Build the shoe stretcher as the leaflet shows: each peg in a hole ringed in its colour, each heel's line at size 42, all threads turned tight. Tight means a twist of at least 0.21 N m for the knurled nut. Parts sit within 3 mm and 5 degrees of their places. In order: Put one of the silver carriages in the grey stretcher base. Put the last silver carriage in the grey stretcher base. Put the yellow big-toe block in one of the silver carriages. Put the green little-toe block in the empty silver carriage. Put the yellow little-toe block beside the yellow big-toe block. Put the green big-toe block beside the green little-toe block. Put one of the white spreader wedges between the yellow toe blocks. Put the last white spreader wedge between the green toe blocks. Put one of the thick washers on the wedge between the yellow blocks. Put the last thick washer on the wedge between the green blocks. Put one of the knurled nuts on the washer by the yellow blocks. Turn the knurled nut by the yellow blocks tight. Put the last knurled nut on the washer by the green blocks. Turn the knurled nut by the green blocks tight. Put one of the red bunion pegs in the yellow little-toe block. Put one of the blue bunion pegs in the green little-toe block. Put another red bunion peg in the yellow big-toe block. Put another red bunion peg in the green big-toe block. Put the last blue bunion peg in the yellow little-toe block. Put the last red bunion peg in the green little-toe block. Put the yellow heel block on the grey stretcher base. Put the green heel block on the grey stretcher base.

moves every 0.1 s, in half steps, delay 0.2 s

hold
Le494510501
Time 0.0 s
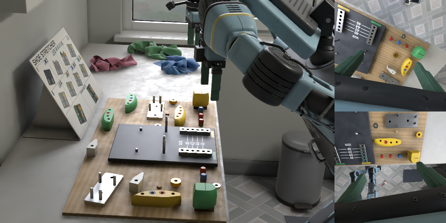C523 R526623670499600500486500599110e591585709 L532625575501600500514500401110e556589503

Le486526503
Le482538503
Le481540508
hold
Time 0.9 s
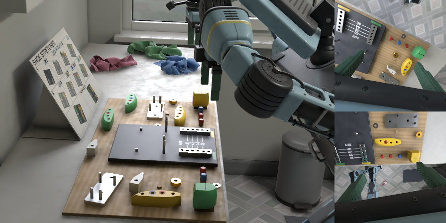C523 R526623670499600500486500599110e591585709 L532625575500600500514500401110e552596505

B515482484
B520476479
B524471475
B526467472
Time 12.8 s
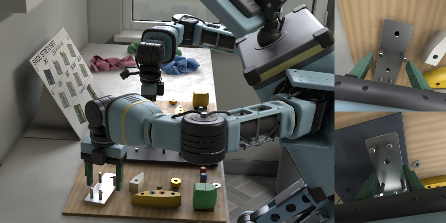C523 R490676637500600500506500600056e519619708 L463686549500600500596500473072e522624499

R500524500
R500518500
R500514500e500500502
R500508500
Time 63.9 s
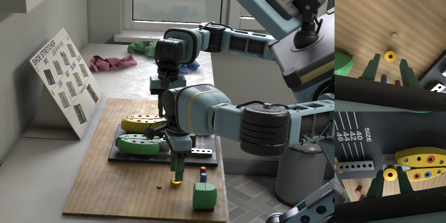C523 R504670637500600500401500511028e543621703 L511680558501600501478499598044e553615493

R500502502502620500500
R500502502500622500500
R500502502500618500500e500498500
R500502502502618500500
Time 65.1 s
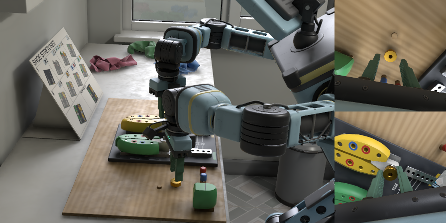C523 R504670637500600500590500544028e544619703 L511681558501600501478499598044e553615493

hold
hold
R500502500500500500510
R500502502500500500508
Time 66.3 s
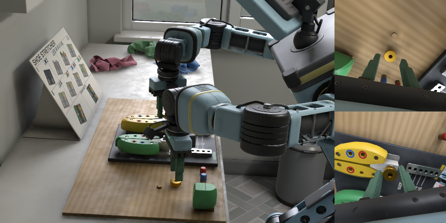C523 R504671637500600500584500554036e544619703 L511680558501600501478499598044e553615493

R500500500502390500500
R500500500502388500500e500504500
R500500500500388500500
R500498500500388500500e500498500
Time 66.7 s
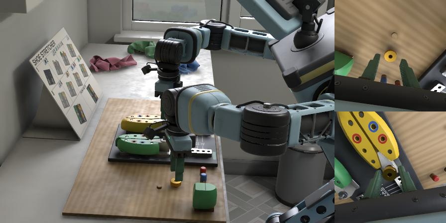C523 R504671637500600501517499599036e543620703 L511681558501600501478499598044e553615493

R500498500500390500500
R500500500500390500500
R500502500500390500500
R500500500500388500500e500500500
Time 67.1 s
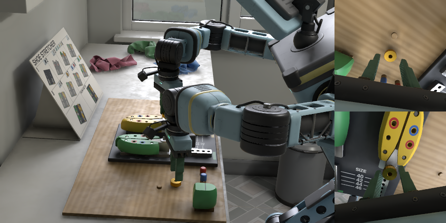C523 R504670637499600500439499579036e543621703 L511680558501600501478499598044e553615493

R500500500500388500500
R500500500500390500500
R500500500502390500500e500504500
R500500500500388500500
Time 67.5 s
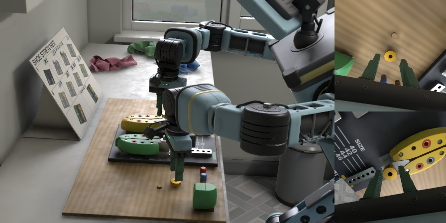C523 R504670637499600500400499508036e543622703 L511680558501600501478499598044e553615493

R500500500500390500500e500498500
R500500500500390500500
R500498500500390500500
R500500500500388500500e500502500
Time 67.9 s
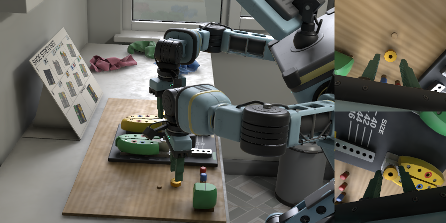C523 R504671637500600500426500432036e543622703 L511680558501600501478499598044e553615493

R500500500500388500500
R500500500500388500500
R500500500500388500500e500502500
R500500500500390500500
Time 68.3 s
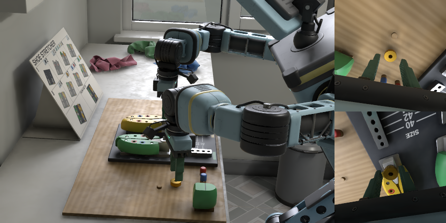C523 R504670637500600500501500400036e543623703 L511680558501600501478499598044e553615493

R500500500500398500464
R500500498500436500500
R500500498498476500500
hold
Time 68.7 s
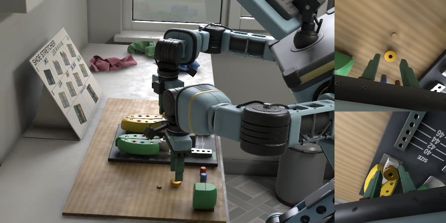C523 R504670637500600500570500428029e543624702 L511680558501600501478499598044e553615493

R500500500500508500500
R500500500500548500500e500492500
R498500500500590500500
R498500500500610500500
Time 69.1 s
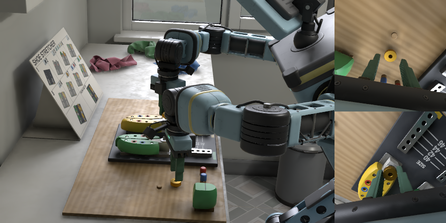C523 R504670637500600500571500430029e543624703 L511680558501600501478499598044e553615493

R498500500500614500500e500496500
R498500500500616500500
R498500502500614500500
R498500502500616500500e500494500
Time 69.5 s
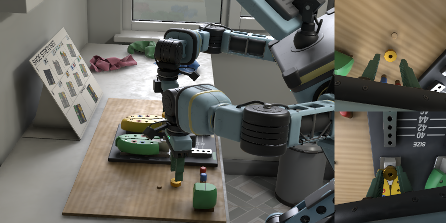C523 R504670637500600500495500400028e543623703 L511680558501600501478499598044e553615493

R498500502500616500500
R498500502500614500500
R498500502500616500500e500492498
R500500502500616500500
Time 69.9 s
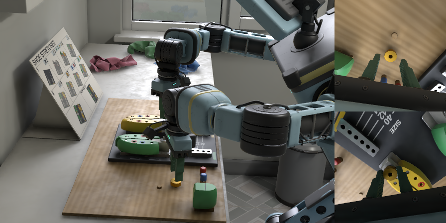C523 R504670637500600500421500438028e543623703 L511680558501600501478499598044e553615493

R500500502502616500500
R500500502502614500500e500494498
R500500502500614500500
R500500502500616500500
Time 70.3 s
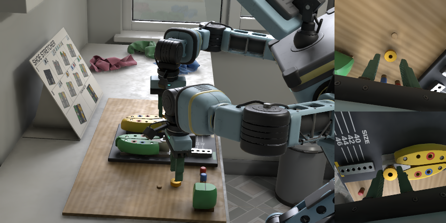C523 R504670637499600500402499519028e543621703 L511681558501600501478499598044e553615493

R500500502500616500500e500492498
R500500502500614500500
R500500502500614500500
R500500502500614500500
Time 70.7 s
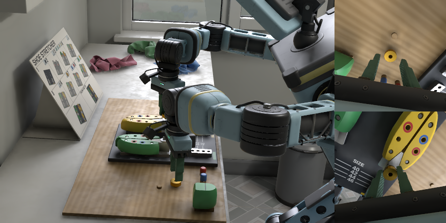C523 R504671637499600500450499587028e543620703 L511680558501600501478499598044e553615493

R500500502500614500500e500490498
R500500502500614500500
R500500502500616500500
R500500502500614500500e500492498
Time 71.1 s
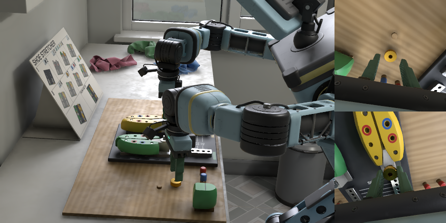C523 R504671637500600500522500598028e543620702 L511681558501600501478499598044e553615493

R500500502500616500500
R500500502500612500510
R500500502500576500507
hold
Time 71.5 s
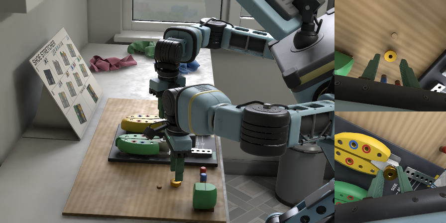C523 R504671637500600500593500538029e544618703 L511680558501600501478499598044e553615493

R502500498500468500500
R500500498500416500500e500498498
R500500500500390500500
R500500500500386500500
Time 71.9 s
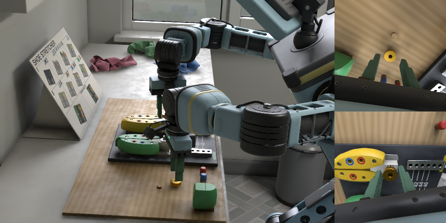C523 R504671637500600500594500534035e544619703 L511680558501600501478499598044e553615493

R500502500500386500500e500506502
R500500500500384500500
R500500500500386500500
R500500500500384500500e500502500
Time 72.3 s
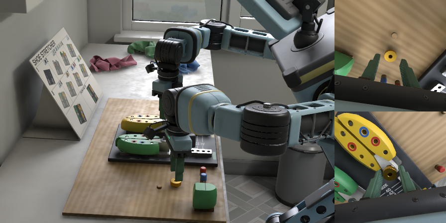C523 R504671637500600500537500593035e544620703 L511681558501600501478499598044e553615493

R500500500500386500500
R500500500500386500500
R500502500500386500500
R500500500500386500500e500498500
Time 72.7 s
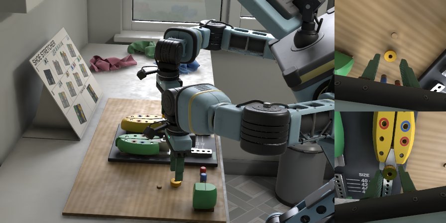C523 R504671637500600500455500589035e543621703 L511680558501600501478499598044e553615494

R500500500500386500500
R500498500500386500500
R500500500502386500500
R500500500500384502500e500500502
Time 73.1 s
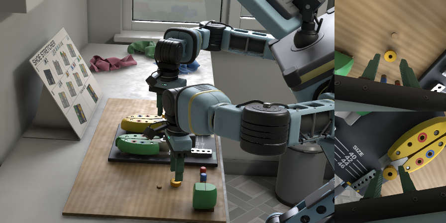C523 R504671637500600500403500524035e543622703 L511680558501600501478499598044e553615494

R500500500500386500500
R500500500500386500500
R500500498500384500500e500504500
R500500500500386500500
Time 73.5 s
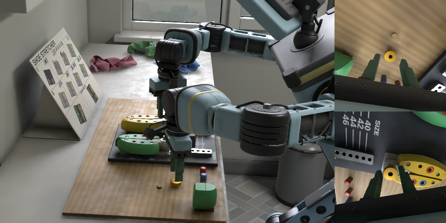C523 R504671637500600500418500443035e543623703 L511680558501600501478499598044e553615493

R500498500500386500500e500498500
R500500500500386500500
R500500500500384500500
R500502500500386500500e500502500
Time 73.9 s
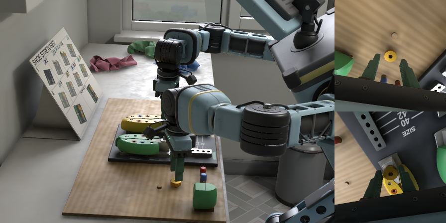C523 R504671637500600500489500401035e543623703 L511680558501600501478499598044e553615493

R500500500500386500500
R500500500500416500500
R500500500500462500500
R500500500500490500500
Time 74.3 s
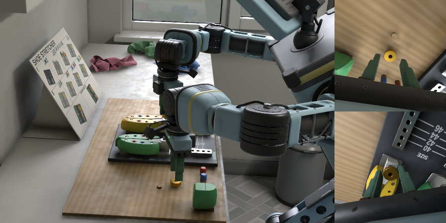C523 R504671637500600500560500420035e543623703 L511680558501600501478499598044e553615493

hold
R500500500500500500465
hold
hold
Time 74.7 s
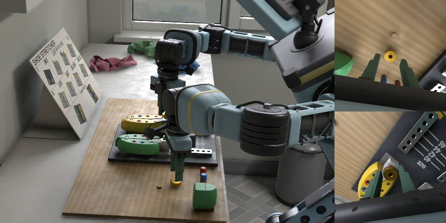C523 R504671637500600500573501431034e543624702 L511680558501600501478499598044e553615493

hold
hold
R500500500500530500500
R500500500500576500500e500496500
R500500500500606500500
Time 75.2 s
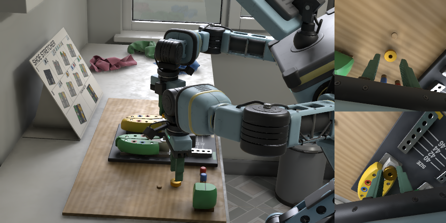C523 R504671637500600500571500430028e543624702 L511680558501600501478499598044e553615493

R498500500500614500500e500496500
R498500500500614500500
R498500500500616500500e500496500
R498500502500616500500
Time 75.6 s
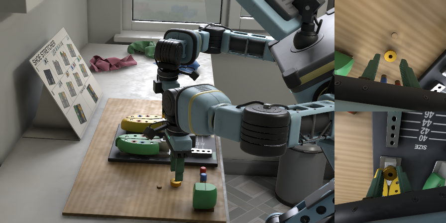C523 R504671637500600500513500401028e543623702 L511680558501600501478499598044e553615493

R498500502500614502500e500494500
R498500502500614502500
R498500502500616500500e500496500
R498500502500616500500
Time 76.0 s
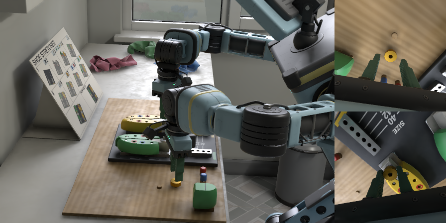C523 R504671637500600500427500432028e543623703 L511680558501600501478499598044e553615493

R498500502500616500500e503492504
R500500502500614500500
R500502502500614500500
R500502502502614500500e500498500
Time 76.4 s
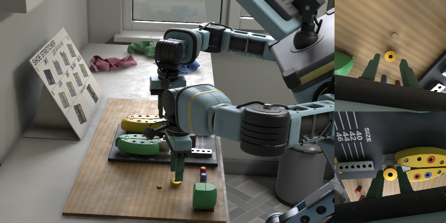C523 R504671637500600500401500511028e543622703 L511680558501600501478499598044e553614493

R501502504502614500500
R501502504500614500500e500492500
R500502502502616500500
R500502502502616500500
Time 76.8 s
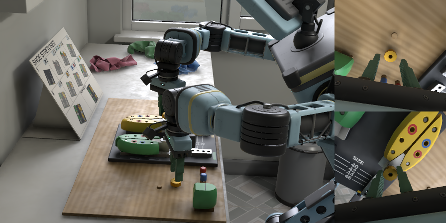C523 R504671637500600500443500582028e543621703 L511681558501600501478499598044e553615493

R502502502500614500500e500494500
R502502502500614500500
R502502502500614500500
R502502502500614500500e500492498
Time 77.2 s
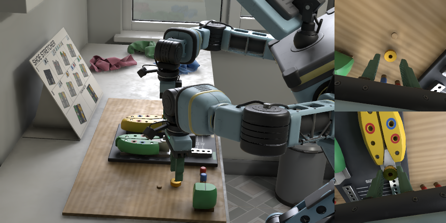C523 R504671637500600500525500597028e543620703 L511681558501600501478499598044e553615493

R502502502500614500500
R502502502500614500500
R500502500500592500510
R500502500500548500508
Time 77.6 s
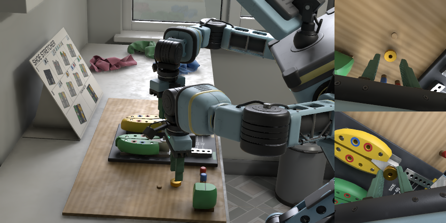C523 R504671637500600500584500554028e544619703 L511680558501600501478499598044e553615493

R500500500500514500500
hold
R500498500500478500500
R500500500500434500500e500494498
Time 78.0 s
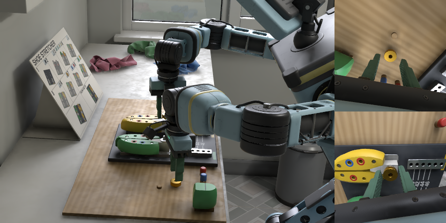C523 R504671637500600500599500514036e544619703 L511680558501600501478499598044e553615493

R500500500500400500500
R500500500500388500500
R500500500500384500500
R500500500500384500500e500500500
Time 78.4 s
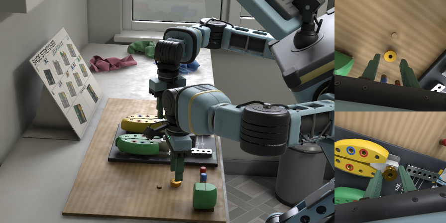C523 R504671637500600500578500562036e544619703 L511680558501600501478499598044e553615493

R500500500500386500500
R500500500500386500500
R500502500500384500500
R500500500500384500500e500500500
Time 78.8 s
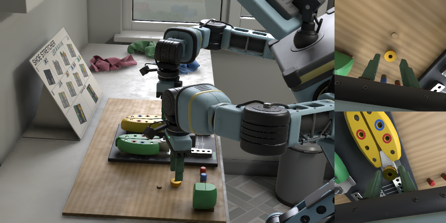C523 R504671637500600500504500600036e543621703 L511680558501600501478499598044e553615493

R500500500502386500500
R500500500500384500500
R500500500500386500500
R500500500500388500500e500502502
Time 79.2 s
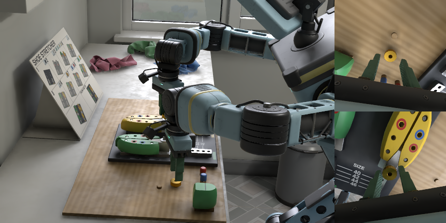C523 R504671637499600500427499568036e543622703 L511680558501600501478499598044e553615493

R500500500500386500500
R500500500500384500500
R500498500500386500500e500498500
R500500500500386500500
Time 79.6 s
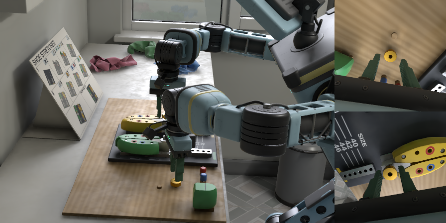C523 R504671637500600500400500500036e543622703 L511681558501600501478499598044e553615493

R500500500500386500500
R500502500500386500500e500502500
R500500500500388500500
R500498500500386500500
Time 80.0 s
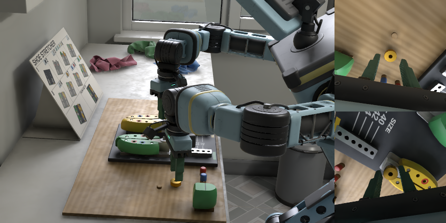C523 R504671637500600500442500418036e543623703 L511680558501600501478499598044e553615493

R500500500500386500500e500502500
R500500500500386500500
R500500500500386500500
R500500500498400500464e500502502
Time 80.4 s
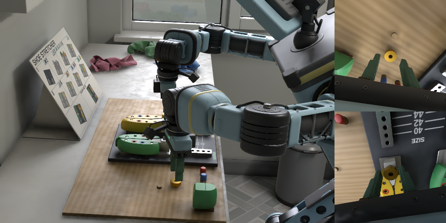C523 R504671637500600500523500403036e543623703 L511680558501600501478499598044e553615493

R500500498498442500500
R500500500
hold
R500500500500514500500
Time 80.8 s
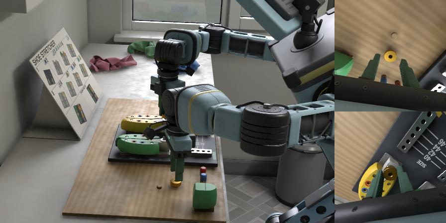C523 R504671637500600500572500431029e543624703 L511681558501600501478499598044e553615493

R500500500500556500500
R500500500500596500500e500492498
R500500500500612500500
R500500502500616500500
